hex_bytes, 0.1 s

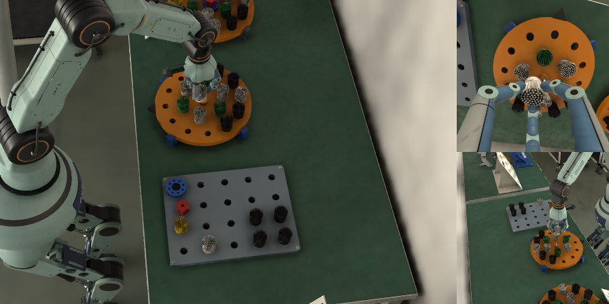R -41 1501 1146, 1 100 0, 19 0 98, 28, tips 0 -22 145, 19 12 145, -19 11 146. Base. Camera 1649, 2 85 53, 100 -3 0

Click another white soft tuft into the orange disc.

8469208037FF7FF7DAE8A800800800800800800800800800800800800
